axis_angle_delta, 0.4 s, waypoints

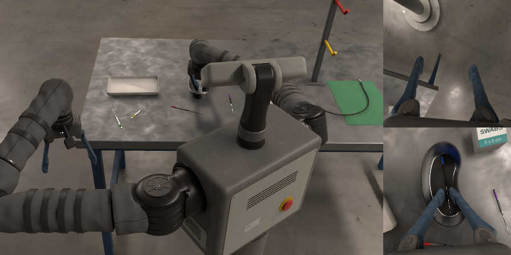R 709 -410 19, 26 -27 -93, -71 -70 0, 13. L 430 300 177, 0 0 -100, 35 94 0, 124. Camera -491 585 1090, 60 -48 -64, -60 -80 4

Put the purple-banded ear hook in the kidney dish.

right position: -3.1 -2.0 4.8; rotation: 0.53 0.73 0.43 8.1; gripper: 3.1
